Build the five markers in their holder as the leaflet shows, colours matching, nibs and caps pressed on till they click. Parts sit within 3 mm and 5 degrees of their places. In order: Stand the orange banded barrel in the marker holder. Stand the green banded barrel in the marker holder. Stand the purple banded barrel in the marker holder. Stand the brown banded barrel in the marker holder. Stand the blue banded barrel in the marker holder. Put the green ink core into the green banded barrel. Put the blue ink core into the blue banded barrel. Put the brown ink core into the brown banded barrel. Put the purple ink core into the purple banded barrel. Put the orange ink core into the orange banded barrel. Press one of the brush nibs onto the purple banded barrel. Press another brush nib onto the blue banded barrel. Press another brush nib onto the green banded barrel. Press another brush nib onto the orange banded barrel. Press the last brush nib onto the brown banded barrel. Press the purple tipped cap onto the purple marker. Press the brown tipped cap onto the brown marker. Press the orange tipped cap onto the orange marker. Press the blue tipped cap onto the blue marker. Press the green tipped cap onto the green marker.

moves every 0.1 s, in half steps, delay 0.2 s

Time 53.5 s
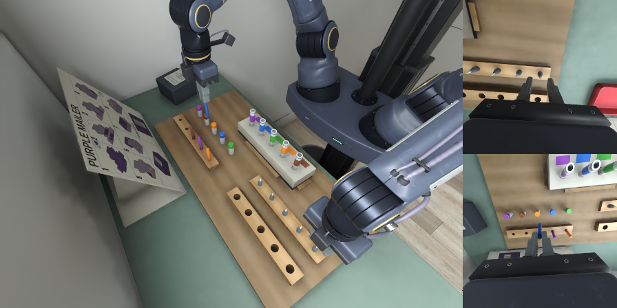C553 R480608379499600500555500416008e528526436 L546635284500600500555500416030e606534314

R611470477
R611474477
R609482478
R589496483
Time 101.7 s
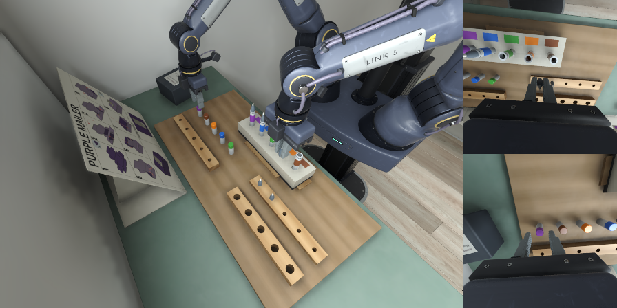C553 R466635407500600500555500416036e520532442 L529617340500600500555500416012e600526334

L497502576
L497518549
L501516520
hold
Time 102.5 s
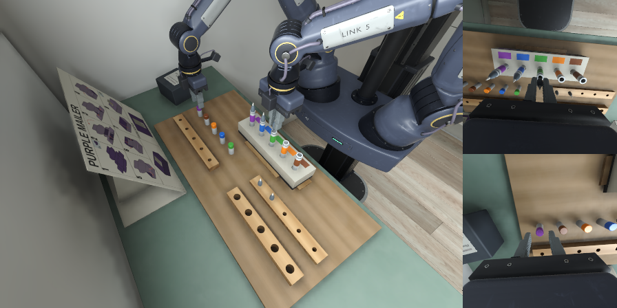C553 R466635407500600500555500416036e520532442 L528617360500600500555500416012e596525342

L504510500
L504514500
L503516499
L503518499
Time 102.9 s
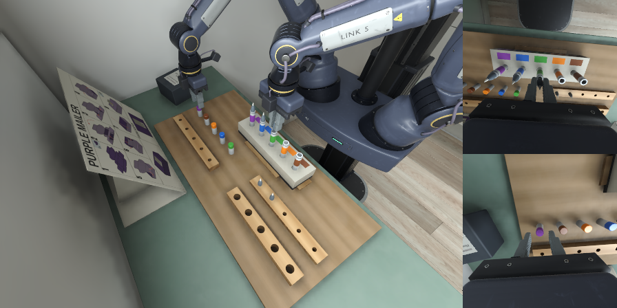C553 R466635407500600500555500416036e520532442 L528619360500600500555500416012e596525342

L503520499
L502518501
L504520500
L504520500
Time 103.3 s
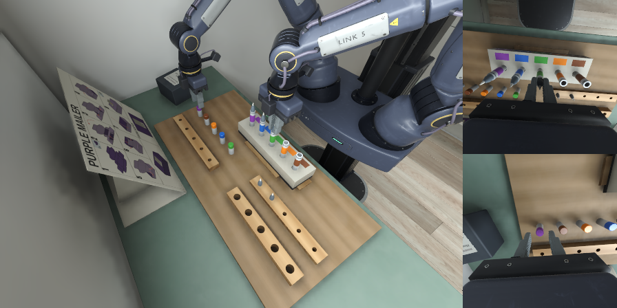C553 R466635407500600500555500416036e520532442 L528621360499600500555500416012e595525342

L505518498
hold
hold
L505508498
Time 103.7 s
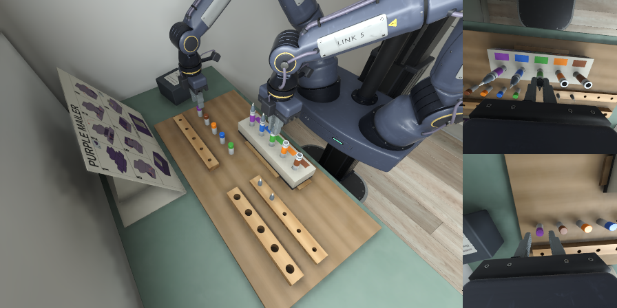C553 R466635407500600500555500416036e520532442 L528622360499600500555500416012e594526342

L504500500501500498518
L504498500
hold
hold
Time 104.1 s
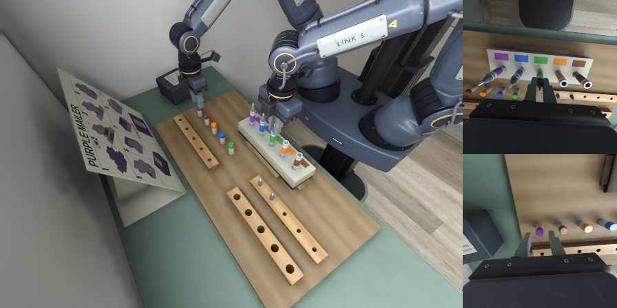C553 R466636407500600500555500416036e520532442 L528622360500600500555500416012e594526342

hold
hold
L503494499
L503476499
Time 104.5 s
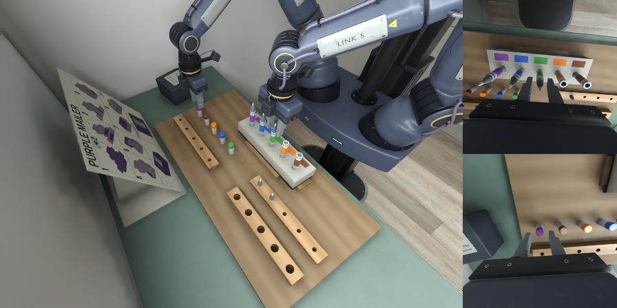C553 R466635407500600500555500416036e520532442 L528622360500600500555500416030e595526342

L503456499
L501436492
L498426478
L498456452
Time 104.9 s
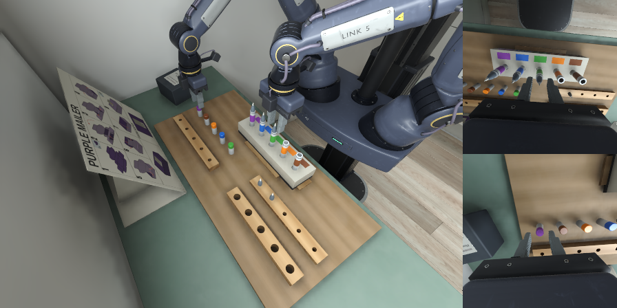C553 R466635407500600500555500416036e520532442 L528616359500600500555500416030e596525342

L497502429
L495538418
L494558415
L495566418
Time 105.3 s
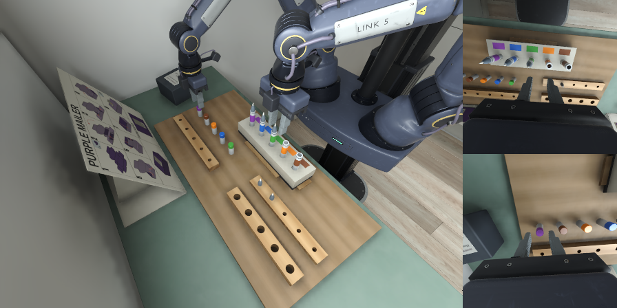C553 R466635407500600500555500416036e520532442 L527610348500600500555500416030e600524339

L497568419
L495568418
L495564422
L496554436
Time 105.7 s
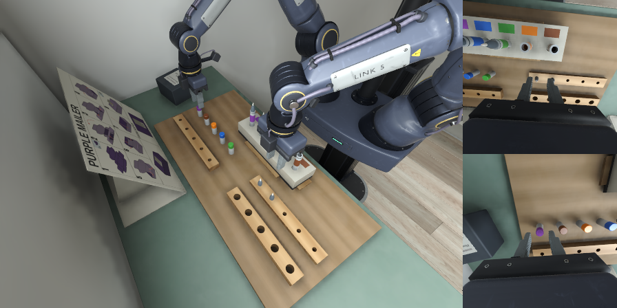C553 R466635407500600500555500416036e520532442 L525624331501600501555500416030e595529332

L499538456e485522472
L501520477
hold
L502498501
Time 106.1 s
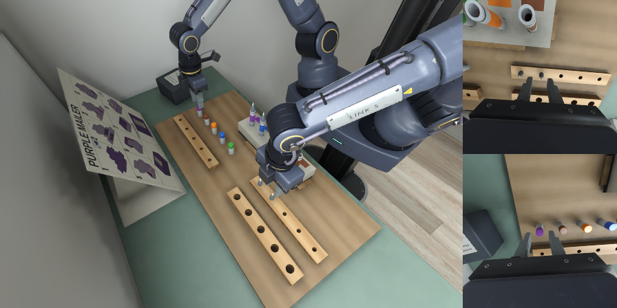C553 R466635407500600500555500416036e520531442 L524635319501600501555500416030e591534325

hold
L502500501
L502510501
L502524501
L503538499
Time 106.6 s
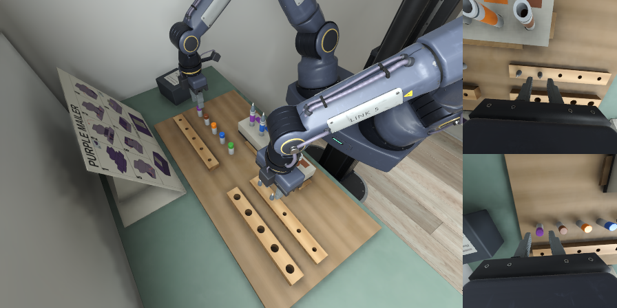C553 R466635407500600500555500416036e520531442 L524635318500600500555500416030e591535325

L503546499
L503538499
L502520501499500502500
L502508501
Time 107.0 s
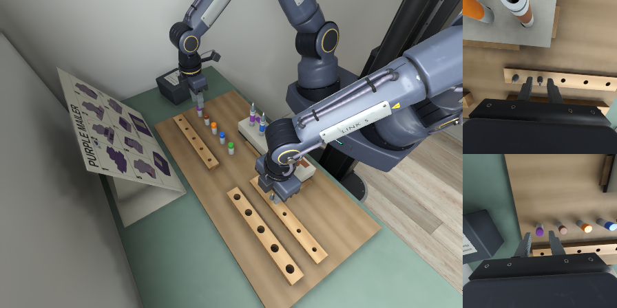C553 R466635407500600500555500416036e520531442 L524643318500600500555500416030e587537324

hold
hold
L502498501500500500470
hold
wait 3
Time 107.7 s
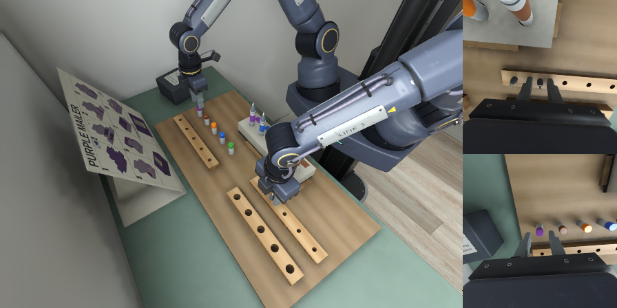C553 R466635407500600500555500416036e520531442 L524645318500600500555500416030e586538323

hold
L502496501
L504480502
L505456504
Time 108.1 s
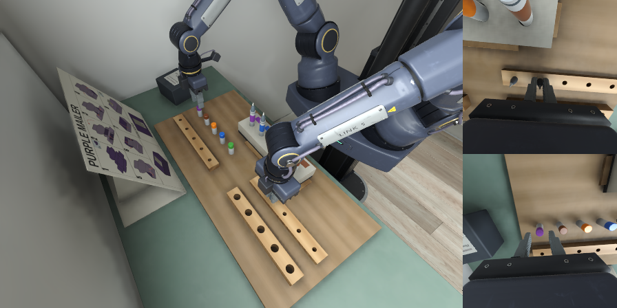C553 R466635407500600500555500416036e520531442 L524645318500600500555500416012e586538323

L507432516
L510416528
L517414544
L523418559
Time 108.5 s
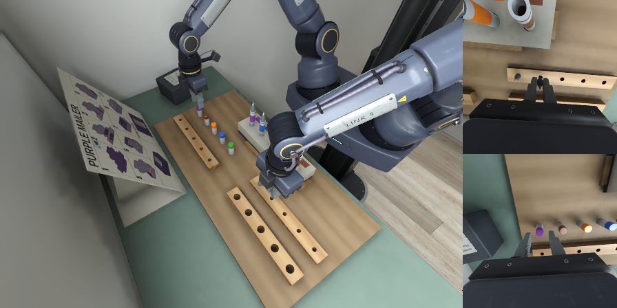C553 R466635407500600500555500416036e520531442 L525637320500600500555500416012e590535325

L527432572
L528444579
L530456584
L530470579
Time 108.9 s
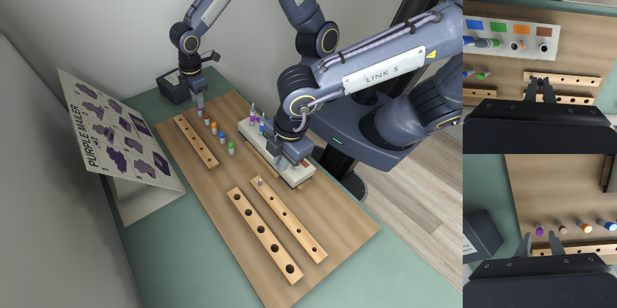C553 R466635407500600500555500416036e520531442 L529620331499600500555500416012e599527331

L524496557
L516516535
L507518514
hold
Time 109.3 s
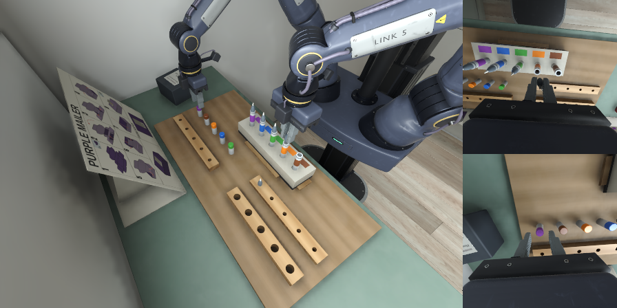C553 R466635407500600500555500416036e520531442 L534615347500600500555500416012e605523337

hold
hold
L502504501
L502508501
L504514500
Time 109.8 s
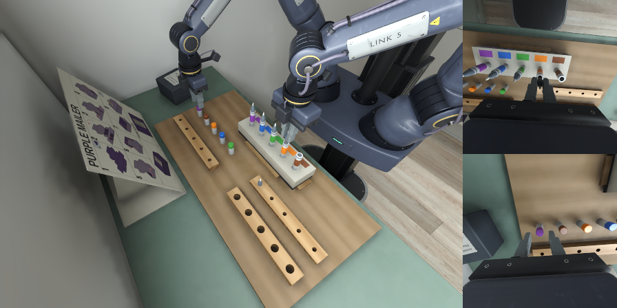C553 R466635407500600500555500416036e520531442 L535617349500600500555500416012e604523337

L503516499
L503518499
L502520501
L502518501
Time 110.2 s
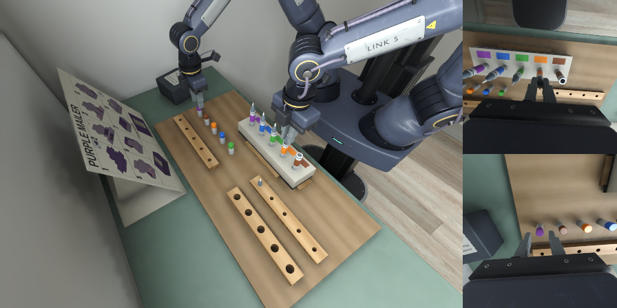C553 R466635407500600500555500416036e520531442 L535620349500600500555500416012e603523337

L504520500
hold
hold
L504516500
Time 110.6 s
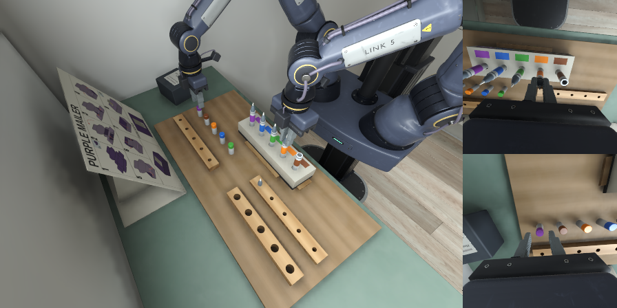C553 R466635407500600500555500416036e520531442 L534621349499600500555500416012e602524337

hold
L506514500
L506506500
L506498500501500498518
hold
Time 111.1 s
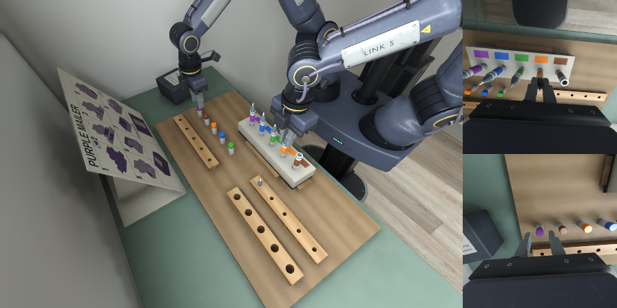C553 R466635407500600500555500416036e520532442 L534622349499600500555500416012e602524337

L504498502
hold
L502494501
L503478499
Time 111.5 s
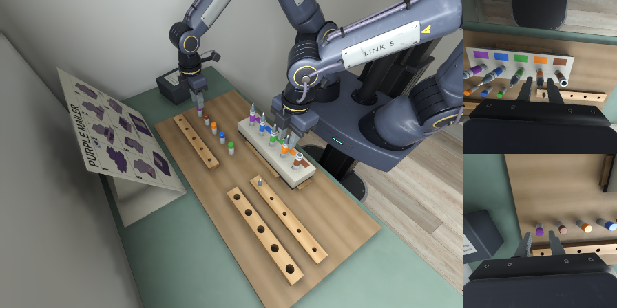C553 R466635407500600500555500416036e520532442 L535622349500600500555500416030e602524337

L500462496
L487468484
L472488469
L457524452
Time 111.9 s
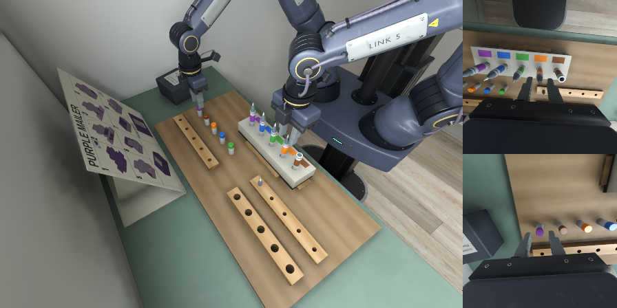C553 R466635407500600500555500416036e520531442 L534617348500600500555500416030e604523337

L451552445
L448570442
L450570447
L460560455
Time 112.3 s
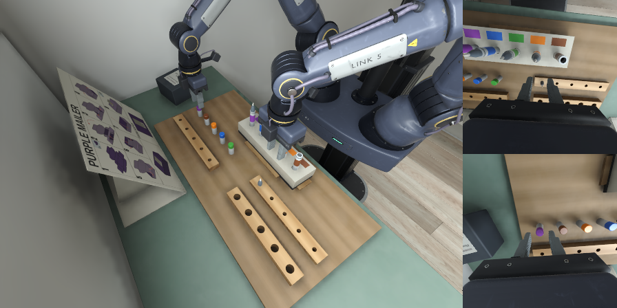C553 R466635407500600500555500416036e520531442 L525623338501600500555500416030e596527334

L474540470
L487520484
hold
hold
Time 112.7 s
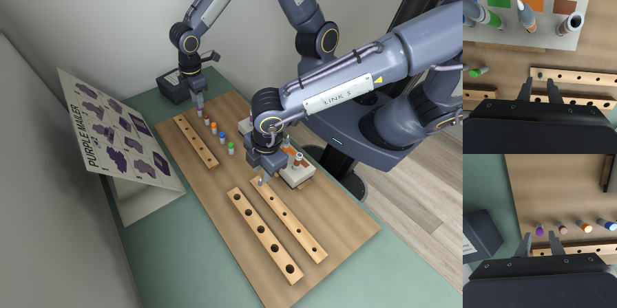C553 R466635407500600500555500416036e520531442 L517634330501600500555500417030e585535330

hold
L502510501
L503524499
L503540499
L503546499
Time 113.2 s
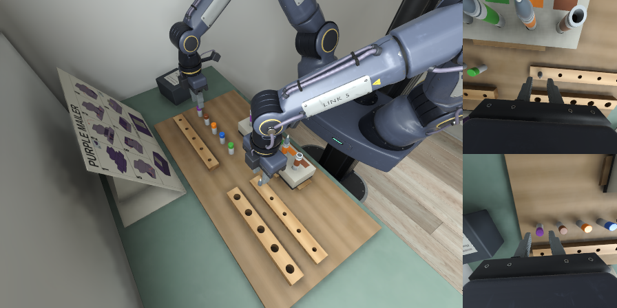C553 R466635407500600500555500416036e520531442 L517635330500600500555500416030e584536330

L504538502
L503520499
L503506499
L503502499
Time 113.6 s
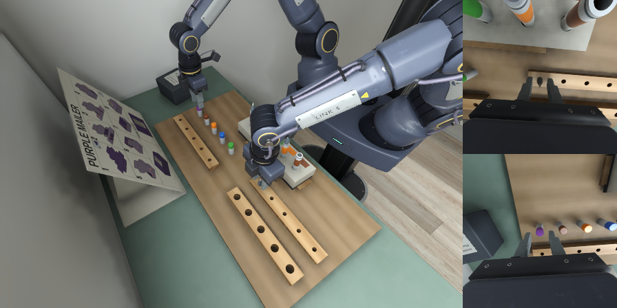C553 R466635407500600500555500416036e520531442 L517644329500600500555500416030e581539329

hold
L502498501500500500470
L502498501
hold
hold
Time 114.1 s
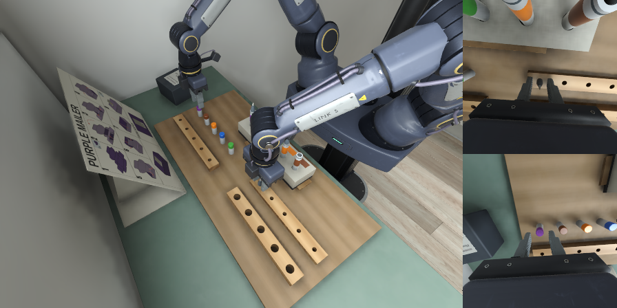C553 R466635407500600500555500416036e520531442 L517645329500600500555500416030e580540329

hold
hold
L502494501
L504474500
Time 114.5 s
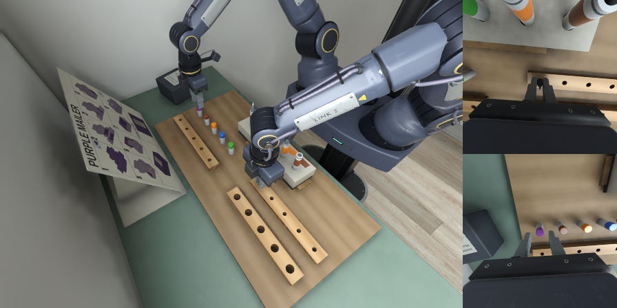C553 R466635407500600500555500416036e520531442 L517645329500600500555500416012e580540329

L508448501e527480498
L521420507e545466501
L537402511e562454508
L555402518e575450512
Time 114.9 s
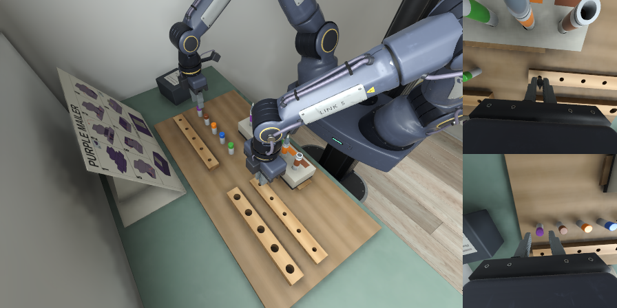C553 R466635407500600500555500416036e520531442 L518638330500600500555500416012e583538329

L572412525
L584430528
L588448528
L569484522
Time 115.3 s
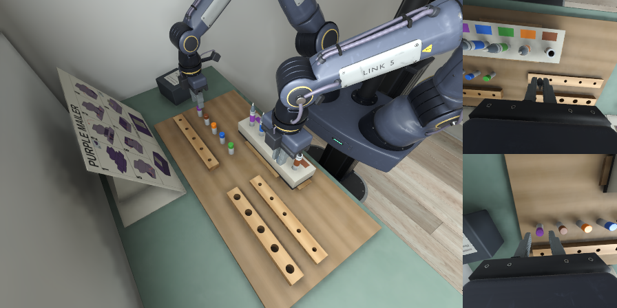C553 R466635407500600500555500416036e520532442 L530619334500600500555500416012e598527331

L542514513
L519518506
hold
hold
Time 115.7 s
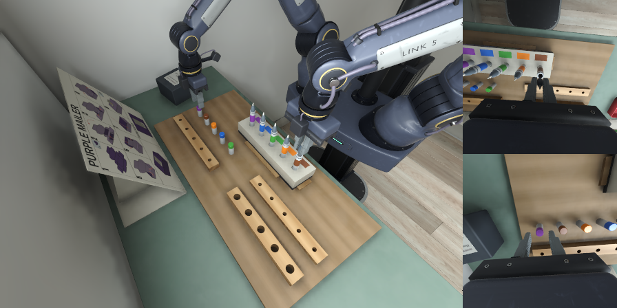C553 R466635407500600500555500416036e520532442 L542617338500600500555500416012e611522333

hold
L502504501
L502510501
L503514499
L503516499
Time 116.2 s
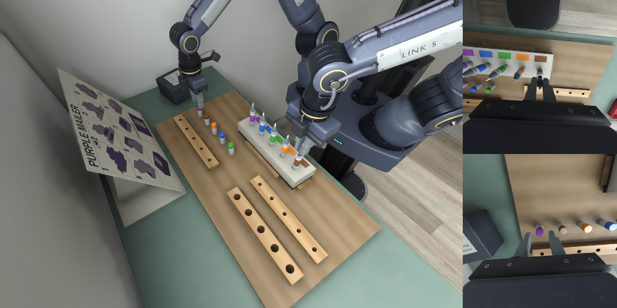C553 R466635407500600500555500416036e520532442 L542617338500600500555500416012e611522333

L502518501
L504520502
L502518501
L504520500
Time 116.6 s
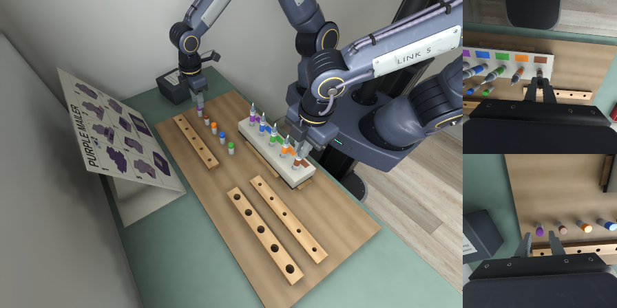C553 R466635407500600500555500416036e520532442 L542621338500600500555500416012e610523333

L504518500500500500500
hold
hold
R502510501 L504514500
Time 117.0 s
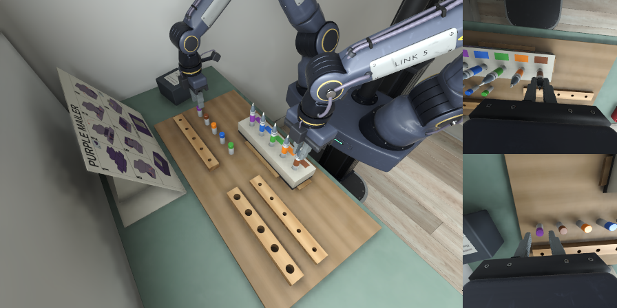C553 R466635407500600500555500416036e520532442 L542622338499600500555500416012e609523333

R502522501
R503538499
R503544499 L504512500
R500534500 L504506500
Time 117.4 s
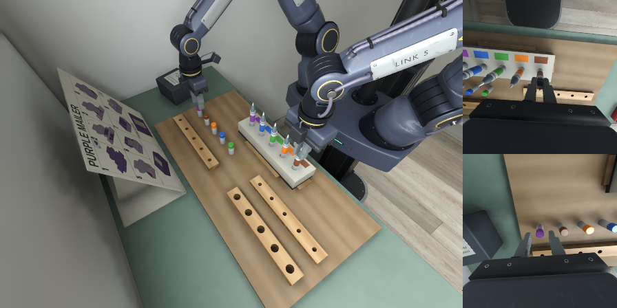C553 R466638407500600500555500416036e519532441 L542622338499600500555500416012e609523333

R500518500 L504500500
R502506501 L504498500
hold
hold
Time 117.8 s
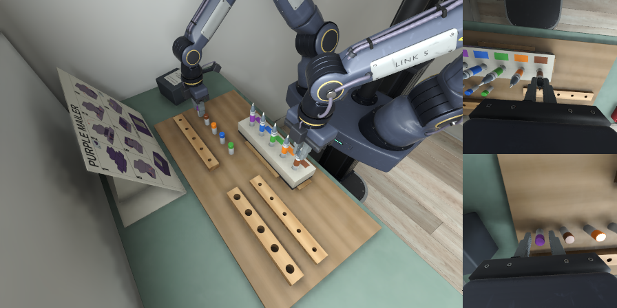C553 R466645407500600500555500416036e515535439 L542622338500600500555500416012e609523333

R503498499500500500464 L504498502500500500518
hold
hold
hold
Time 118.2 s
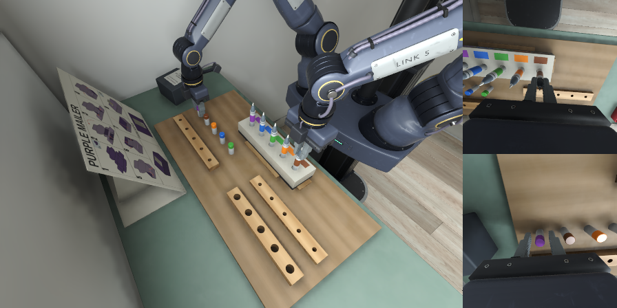C553 R466645407500600500555500416036e515535440 L542622338499600500555501416012e610523333

hold
hold
R502494501 L500496500
R504472502 L502478501
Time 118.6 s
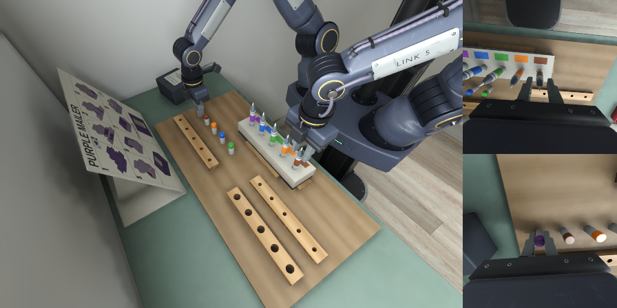C553 R466645406500600500555500416017e515535439 L542622338500600500555500416030e610523333

R507446499 L503456499
R527422487 L509436493
R547410474 L518428482
R568412465 L538438460
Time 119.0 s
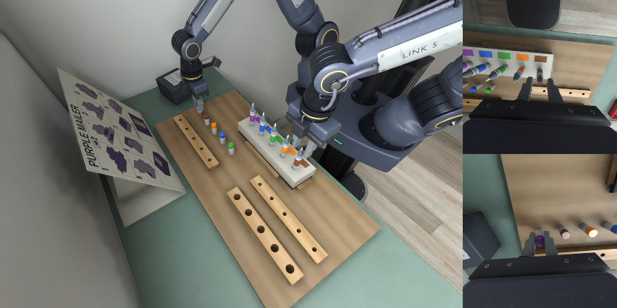C553 R467638406500600500555500416017e518533441 L542616338500600500555500416030e612522333

R580422459 L556456437
R588434454 L568476424
R592438451 L572484419
R592442451 L571492421
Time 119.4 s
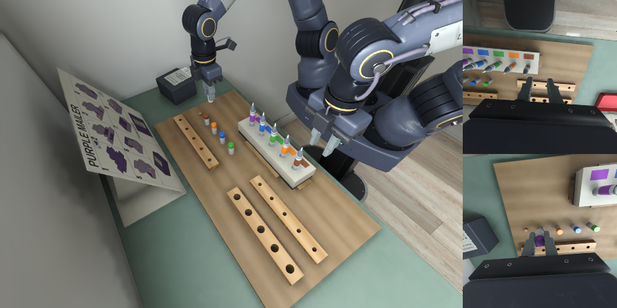C553 R481621399500600500555500416017e530525445 L551604328499600500555501416030e623520333

R593442452 L570494419
R596448451 L570494419
R591460453 L568494424
R569488464 L556494439
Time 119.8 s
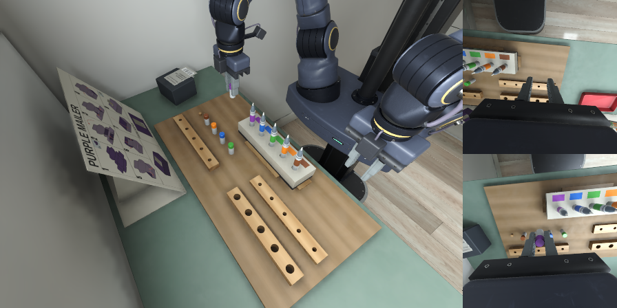C553 R500609388500600500555500416017e539521449 L565603311499600501555501416030e636520334

R547512476 L542496455
R521516491 L522498479498500499500
R507506499
hold
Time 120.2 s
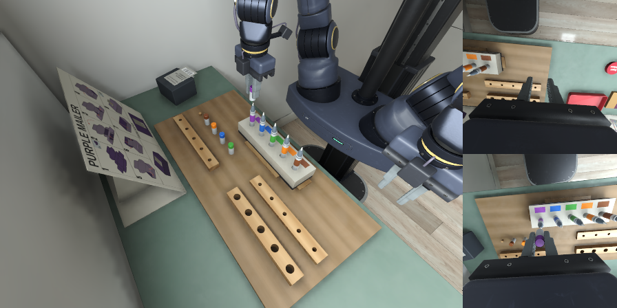C553 R513607381500600501555500416017e542520448 L576602299499600501555501416030e641520335

L499498502
hold
R502500501
hold
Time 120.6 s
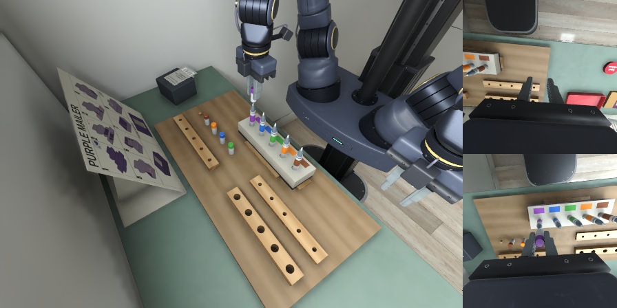C553 R513608381500600500555500416017e542520448 L576602298500600500555500416030e642520335

L499500502
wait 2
R501498503
hold
R501506503
R501520503
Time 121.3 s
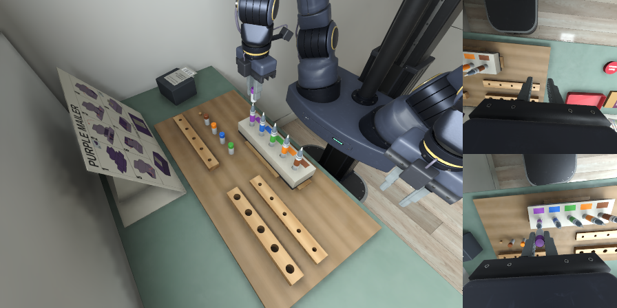C553 R514608381500600500555500416017e542520448 L576602298500600500555500416030e641520335

R501534503 L502498501
R500542500
R500540500
R501530503
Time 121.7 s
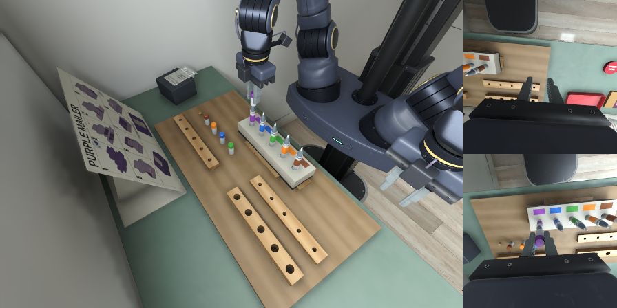C553 R514613381500600500555500416017e541520447 L576602298500600500555500416030e641520335

R501520503
R501514503
R501514503
hold
